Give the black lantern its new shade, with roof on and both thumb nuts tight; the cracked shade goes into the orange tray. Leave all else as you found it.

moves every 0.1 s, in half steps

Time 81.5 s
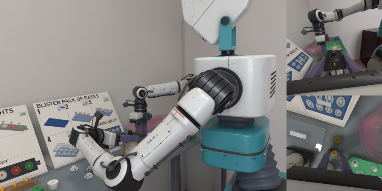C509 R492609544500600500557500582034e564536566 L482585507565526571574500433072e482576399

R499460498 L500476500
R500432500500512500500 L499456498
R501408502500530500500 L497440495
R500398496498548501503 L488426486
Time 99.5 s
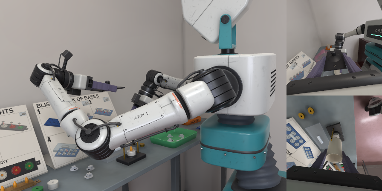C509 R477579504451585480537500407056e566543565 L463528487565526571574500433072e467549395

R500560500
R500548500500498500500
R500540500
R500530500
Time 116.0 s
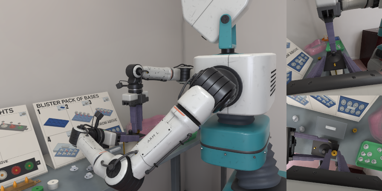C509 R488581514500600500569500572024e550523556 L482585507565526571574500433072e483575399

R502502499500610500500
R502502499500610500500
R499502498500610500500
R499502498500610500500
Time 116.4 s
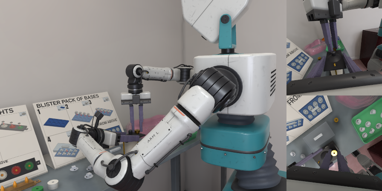C509 R488581514500600500600500509024e550524556 L482585507565526571574500433072e483575399

R499502498500610500500
R499502498500610500500
R499502498500610500500
R499502498500608500500
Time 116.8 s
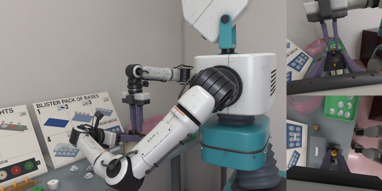C509 R488581514500600500567500425024e550524556 L482585508565526571574500433072e483575399

R499502498500608500500
R499502498500610500500
R500502500500610500500
R500502500500610500500
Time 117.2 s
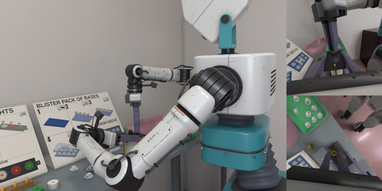C509 R488581514500600500491500400024e550525556 L482585507565526571574500433072e483575399

R500502500500610500500
R500502500500610500500
R500502500500610500500
R500502500500610500500
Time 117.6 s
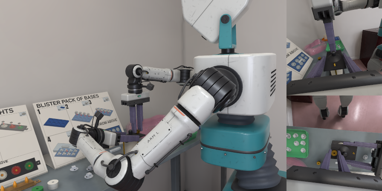C509 R488581514500600500421500439024e550526556 L482585507565526571574500433072e483575399

R500502500500610500500
R500502500500610500500
R500502500500608500500
R500502500500608500500
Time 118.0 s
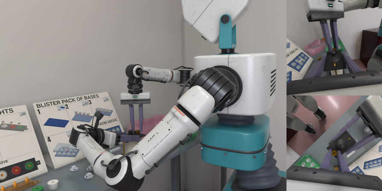C509 R488581514500600500401500517024e550526556 L482585507565526571574500433072e483575399

R500502500500602500510
R500502500500564500509
R500502500500524500500
R500500500
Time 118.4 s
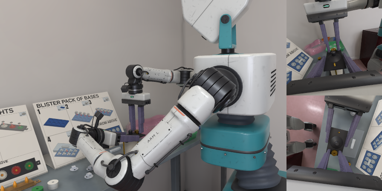C509 R488582514500600500421500562034e550527556 L482585507565526571574500433072e483575399

hold
hold
hold
hold
R500500500500454500500
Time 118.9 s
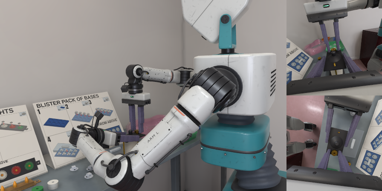C509 R488582514500600500421500561033e550527556 L482585507565526571574500433072e483575399

R500500500500408500500
R498500501500390500500
R498500501500390500500
R500500500500390500500
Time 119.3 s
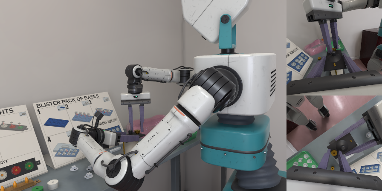C509 R488582514500600500402500481033e550526556 L482585507565526571574500433072e483575399

R502500499501390502500
R502500499501390502500
R500500500500390500500
R500500500500390500500
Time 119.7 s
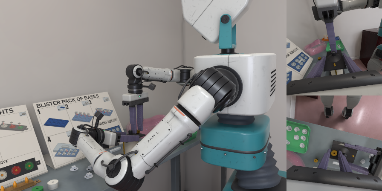C509 R488582514500600500439500421033e550525556 L482585507565526571574500433072e483575399

R500500500500390500500
R500500500500390500500
R500500500500390500500
R500500500500390500500
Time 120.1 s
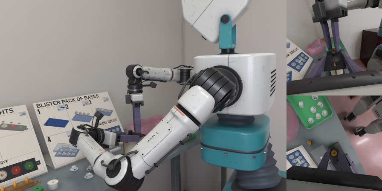C509 R488582514500600500517500401033e550525556 L482585507565526571574500433072e483575399

R500500500500390500500
R500500500500390500500
R500500500500388500500
R500500500500388500500
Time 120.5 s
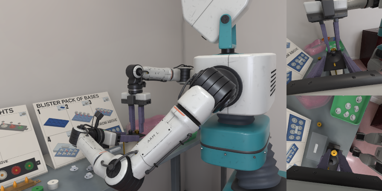C509 R488582514500600500590500456033e550524556 L482585507565526571574500433072e483575399

R500500500500390500500
R500500500500390500500
R500500500500390500500
R500500500500390500500
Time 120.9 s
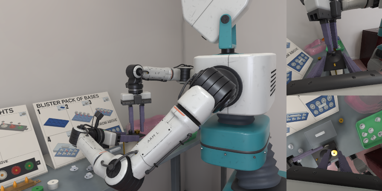C509 R488582514500600500593500536033e550523556 L482585507565526571574500433072e483575399

R500500500500390500500
R500500500502390499500
R500500500502390499500
R500500500500390500500
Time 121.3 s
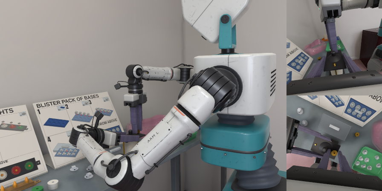C509 R488582514500600500536500593033e550523556 L482585507565526571574500433072e483575399

R500500500500390500500
R500500500500390500500
R500500500500398500500
R500500500500436500500
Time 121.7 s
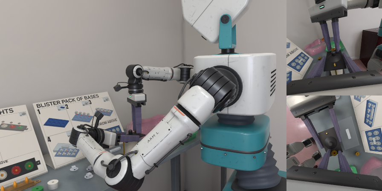C509 R488582514500600500462500593033e550523556 L482585507565526571574500433072e483575399

hold
hold
R500500500502500499477
hold
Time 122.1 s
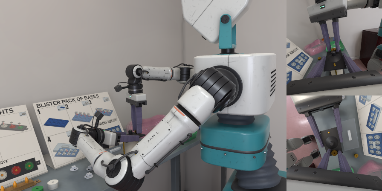C509 R488582514500600500458500591033e550523556 L482585507565526571574500433072e483575399

R500500500500500500500
hold
hold
hold
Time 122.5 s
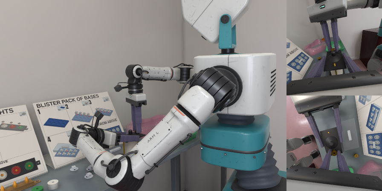C509 R488582514500600500458500591024e550523556 L482585507565526571574500433072e483575399

R502500499500508500500
R500500500500546500500
R500500500500586500500
R500500500500606500500
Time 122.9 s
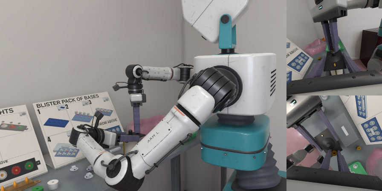C509 R488582514500600500490500600024e550523556 L482585507565526571574500433072e483575399

R500500500500610500500
R502500499500610500500
R502500499500610500500
R500500500500610500500
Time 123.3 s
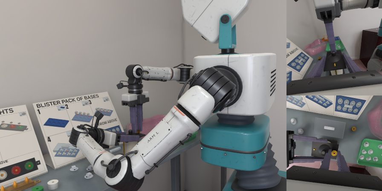C509 R488582514500600500567500575024e550523556 L482585507565526571574500433072e483575399

R500500500500610500500
R502500499500610500500
R502500499500612500500
R500500500500612500500
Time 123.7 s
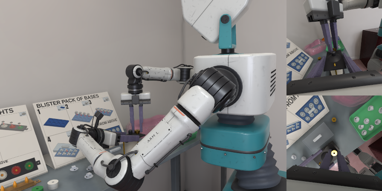C509 R488582514500600500600500490024e550523556 L482585507565526571574500433072e483575399

R500500500500610500500
R499500498500610500500
R499500498500610500500
R499500498500610500500
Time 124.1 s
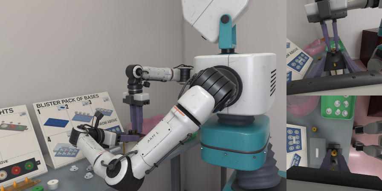C509 R488582514500600500568500427024e550524556 L482585508565526571574500433072e483575399

R500500500500610500500
R500500500500610500500
R500500500500610500500
R500500500500610500500
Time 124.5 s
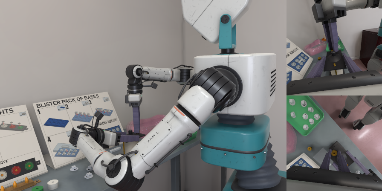C509 R488582514500600500492500400024e550524556 L482585507565526571574500433072e483575399

R500500500500610500500e499512498
R500500500500610500500
R500500500500610500500
R500500500500610500500
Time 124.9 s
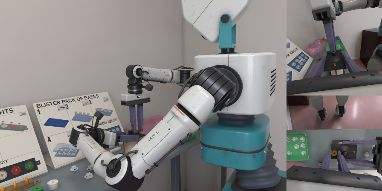C509 R488582514500600500416500446024e550526556 L482585507565526571574500433072e483575399

R500500500500612500500
R500500500500612500500
R500500500500610500500
R500500500500610500500
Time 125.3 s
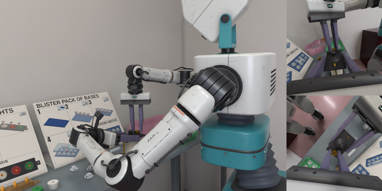C509 R488582514500600500401500516024e550527556 L482585507565526571574500433072e483575399

R500500500500602500510
R500500500500564500509
R500500500500524500500
hold
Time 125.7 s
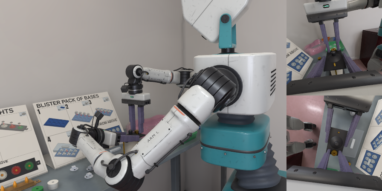C509 R488582514500600500421500562033e550528555 L482585507565526571574500433072e483575399

hold
hold
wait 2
R500500500500454500500
R500500500500408500500
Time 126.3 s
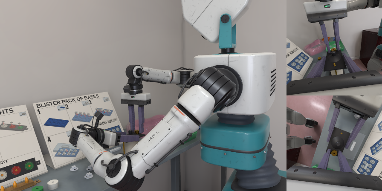C509 R488582514500600500409500541033e550528556 L482585507565526571574500433072e483575399

R500500500500392500500
R500500500500390500500
R500500500500390500500
R500498500500390500500
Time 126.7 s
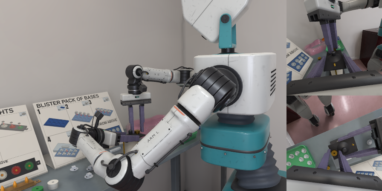C509 R488582514500600500408500461033e550527556 L482585507565526571574500433072e483575399

R500498500500390500500
R500500500500390500500
R500500500500390500500
R500500500500390500500
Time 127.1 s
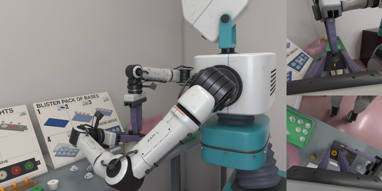C509 R488582514500600500456500410033e550525556 L482585507565526571574500433072e483575399

R500500500500390500500
R500500500498390501500
R500500500498390501500
R500500500500390500500
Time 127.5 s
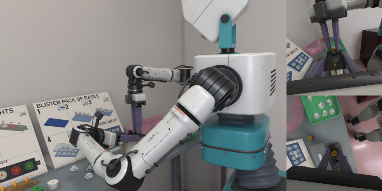C509 R488582514500600500546500411033e550525556 L482585507565526571574500433072e483575399

R500500500500390500500
R499500498500390500500
R500500500500390500500
R500500500500390500500
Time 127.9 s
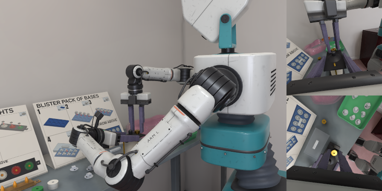C509 R488582514500600500597500474033e550524556 L482585507565526571574500433072e483575399

R500500500500392500500
R500500500500392500500
R500500500500390500500
R500500500500390500500
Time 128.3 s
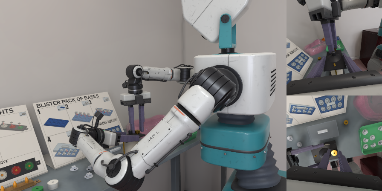C509 R488582514500600500585500553033e550524556 L482585507565526571574500433072e483575399

R500500500500390500500
R500500500500390500500
R500500500500390500500
R500500500502390499500
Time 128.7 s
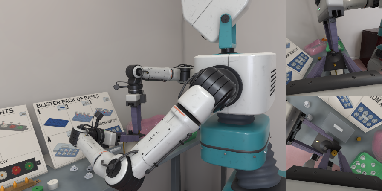C509 R488582514500600500518500598033e550523556 L482585507565526571574500433072e483575399

R500500500502390499500
R500500500500398500500
R500500500500436500500
hold
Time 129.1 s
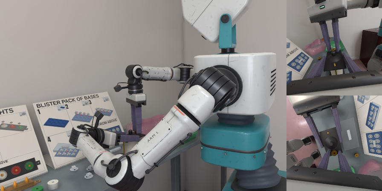C509 R488582514500600500461500592033e550523556 L482585507565526571574500433072e483575399

hold
R500500500500500500477
hold
hold
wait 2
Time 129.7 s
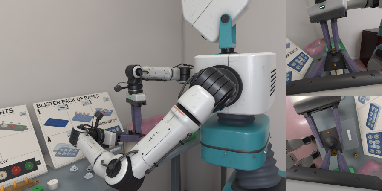C509 R488582514500600500460500592024e550523556 L482585507565526571574500433072e483575399

R502500499
R502500499500508500500
R502500499500546500500
R502500499500586500500
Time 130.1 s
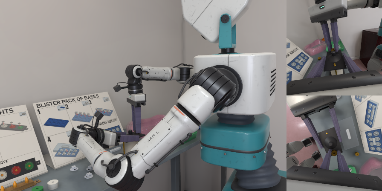C509 R488582514500600500474500596024e550523556 L482585507565526571574500433072e483575399

R502500499500606500500
R500500500500610500500
R500500500500610500500
R500500500500610500500
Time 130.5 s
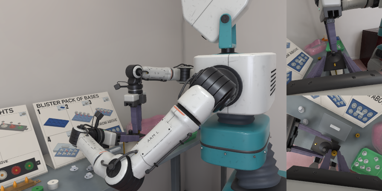C509 R488582514500600500552500586024e550523556 L482585507565526571574500433072e483575399

R502500499500610500500
R500500500500610500500
R500500500500610500500
R499500498500610500500
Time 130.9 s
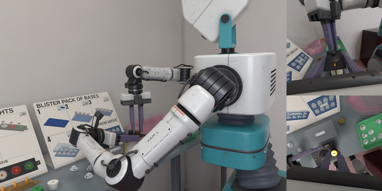C509 R488582514500600500598500520024e550524556 L482585507565526571574500433072e483575399

R499500498500610500500
R499500498500610500500
R499500498500610500500
R499500498500610500500
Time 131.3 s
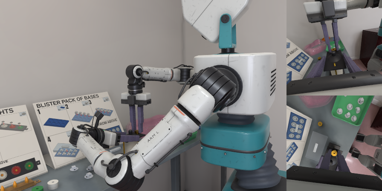C509 R488582514500600500581500442024e550524556 L482585508565526571574500433072e483575399

R499500498500610500500
R499500498500610500500
R497500499500610500500
R497500499500610500500
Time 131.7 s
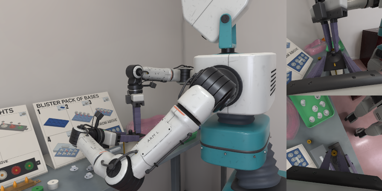C509 R488582514500600500512500401024e550525556 L482585508565526571574500433072e483575399

R497500499500610500500
R498500501500610500500
R498500501500610500500
R498500501500610500500
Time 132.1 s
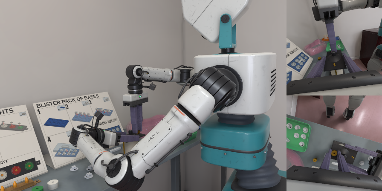C509 R488582514500600500443500418024e550525556 L482585507565526571574500433072e483575399

R500500500500610500500
R500500500502610499500
R500500500502610499500
R500500500500610500500
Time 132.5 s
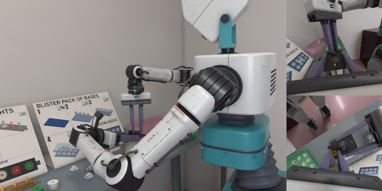C509 R488582514500600500400500496024e550526556 L482585507565526571574500433072e483575399

R500500500500610500500
R500500500500602500510
R500500500500564500509
hold
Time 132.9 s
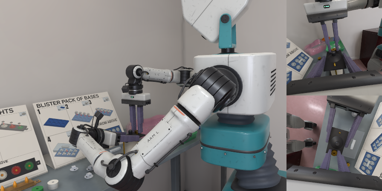C509 R488582514500600500420500560032e550527556 L482585507565526571574500433072e483575399

R500500500500504500500
hold
hold
hold
hold
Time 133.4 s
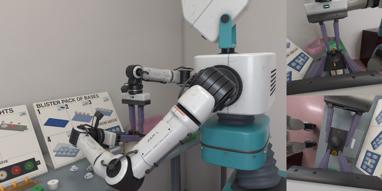C509 R488582514500600500421500561033e550527556 L482585507565526571574500433072e483575399

R500500500500458500500
R500500500500414500500
R500500500500400500500
R500500500500400500500
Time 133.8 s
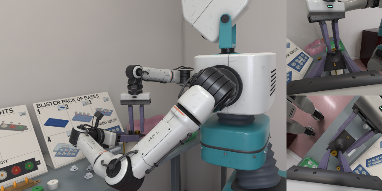C509 R488582514500600500400500507033e550526556 L482585507565526571574500433072e483575399

R501500502500400500500
R501500502500400500500
R500500500500400500500
R500500500500398500500
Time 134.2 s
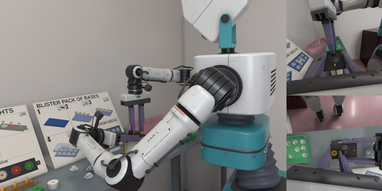C509 R488582514500600500423500437033e550525556 L482585507565526571574500433072e483575399

R500500500500398500500
R500500500500400500500
R500500500500400500500
R500500500500400500500
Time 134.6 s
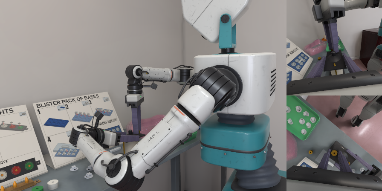C509 R488582514500600500488500401033e550525556 L482585507565526571574500433072e483575399

R500500500498400501500
R500500500498406501500
R500500500500442500500
R500500500500480500500
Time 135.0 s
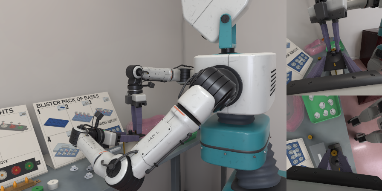C509 R488582514500600500541500409033e550524556 L482585507565526571574500433072e483575399

R500500500500496500500
R500500500500500500477
hold
hold
hold
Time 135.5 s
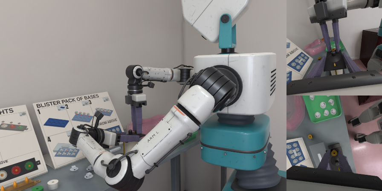C509 R488582514500600500541500409026e550524556 L482585507565526571574500433072e483575399

hold
hold
R500500500500508500500
R500500500500546500500
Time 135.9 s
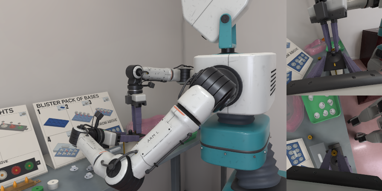C509 R488582514500600500535500406024e550524556 L482585507565526571574500433072e483575399

R500500500500586500500
R500500500500604500500
R500500500500608500500
R500500500500610500500
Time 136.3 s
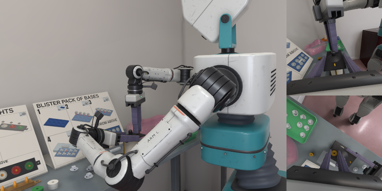C509 R488582514500600500459500409024e550525556 L482585507565526571574500433072e483575399

R500500500500610500500
R500500500500608500500
R500500500500608500500
R500500500500610500500e499512498
